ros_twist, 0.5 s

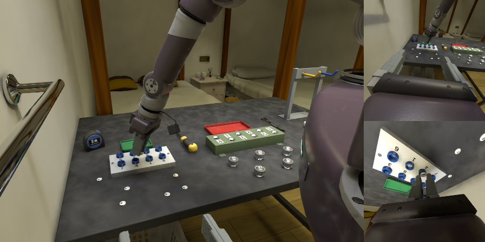R 577 -99 72, 34 6 -94, -18 98 0, 14. L 264 182 179, 79 -61 -7, -62 -78 -8, 94. Camera 151 339 411, 49 -79 -38, -85 -53 0

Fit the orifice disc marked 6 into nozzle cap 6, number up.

right_twist: {linear: {x: -0.045, y: -0.121, z: -0.041}, angular: {x: -0.01, y: 0.10, z: -0.22}}
right_gripper: {position: 0.000}
left_twist: {linear: {x: 0.000, y: -0.001, z: 0.000}, angular: {x: 0.00, y: 0.00, z: 0.00}}
left_gripper: {position: 0.094}
